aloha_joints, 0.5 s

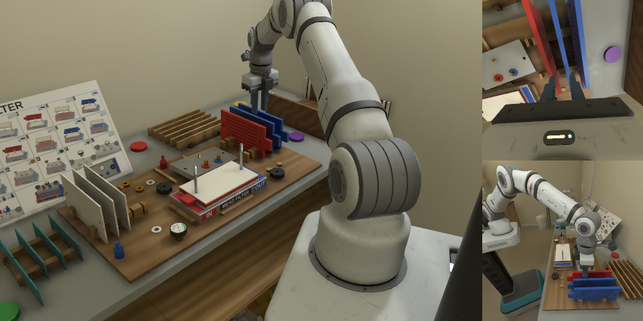R joints 57 59 58 -1 60 -24, 447 -605 169, 1 -4 -100, -53 -85 3, 27. Torso joints 589. Base. Camera 55 580 703, 31 -81 -50, -93 -36 1
[0.998, 1.034, 1.019, -0.016, 1.044, -0.427, 0.24, 0.589, 0.000, 0.000, 0.000]

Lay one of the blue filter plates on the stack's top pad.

[1.005, 1.187, 0.736, 0.005, 1.225, -0.589, 0.24, 0.589, 0.000, 0.000, 0.000]
